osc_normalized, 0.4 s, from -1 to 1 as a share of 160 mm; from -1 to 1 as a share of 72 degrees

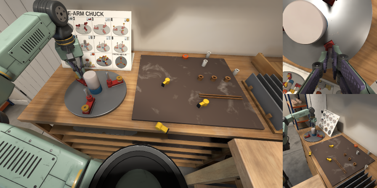R 692 254 955, 0 0 -100, -36 93 0, 9. Camera 232 -5 1338, 63 -4 -78, -6 -100 0

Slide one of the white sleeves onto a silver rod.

[-0.001, 0.000, 0.003, 0.000, 0.000, 0.000, 0.63]
